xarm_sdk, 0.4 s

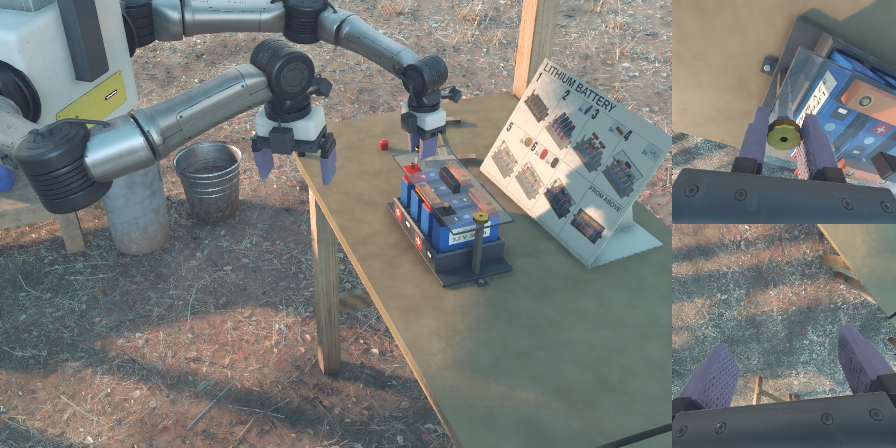R 597 -155 1218, 5 6 -100, 100 6 5, 94. L 663 345 994, 1 0 -100, 79 -61 0, 29. Base. Camera 1042 -1074 1843, -31 75 -58, 93 37 -3
right.set_servo_cartesian([597.0, -154.5, 1218.2, 177.0, -3.1, 93.6])
right.set_gripper_position(850)
left.set_servo_cartesian([663.3, 344.8, 994.2, 179.8, -0.5, 52.3])
left.set_gripper_position(258)
base.move(0.0, 0.0, 0.0)

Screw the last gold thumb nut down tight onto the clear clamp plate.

right.set_servo_cartesian([597.1, -154.5, 1218.2, 177.0, -3.1, 93.6])
left.set_servo_cartesian([663.3, 344.9, 995.2, 179.8, -0.5, -2.5])
left.set_gripper_position(0)
